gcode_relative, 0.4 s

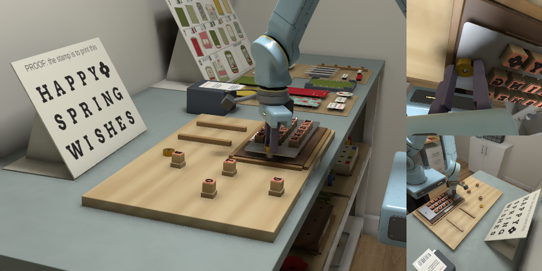R 432 60 881, 0 1 -100, 51 -86 -1, 25. Camera 135 1246 1287, 34 -89 -31, -93 -36 2

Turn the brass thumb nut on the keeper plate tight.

G91 G1 X0.4 Y-0.2 Z0.1 A-0.1 B0.4 C-1.0 S39.8
